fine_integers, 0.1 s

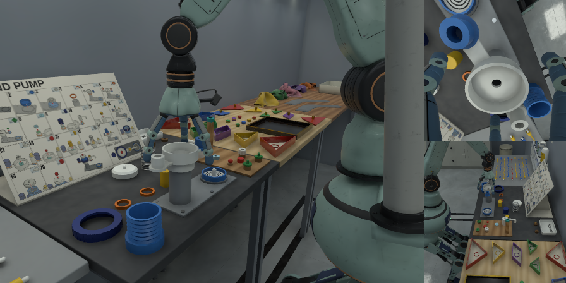R 328 183 134, 0 0 -100, -51 86 0, 140, tips 0 -80 148, 68 39 148, -67 39 148. Base. Camera -79 701 376, 50 -81 -31, -84 -54 4
32827,18250,13370,8245,-30272,-2,14045,0,-7954,14766,6754,3879,14802,-6697,3850,14789,0,0,0

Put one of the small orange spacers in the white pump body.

32822,18259,13409,8247,-30281,6,14210,0,-8111,14717,7135,4145,14661,-7125,4133,14644,-13,-1,1
